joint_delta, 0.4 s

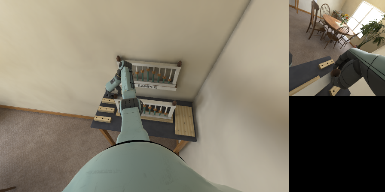R joints -1 49 45 36 -101 -99, 703 122 1060, 0 -1 -100, -26 97 -1, 26, tips 19 32 149, 31 77 150, 8 77 150, -13 48 80. Torso joints 830. Base. Head -9 53. Camera 104 -11 1803, 60 -10 -79, -16 -99 0

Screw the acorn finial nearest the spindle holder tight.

R510385716499575771483t502517496i499492498m500495498r500500494 B500500500 E500500
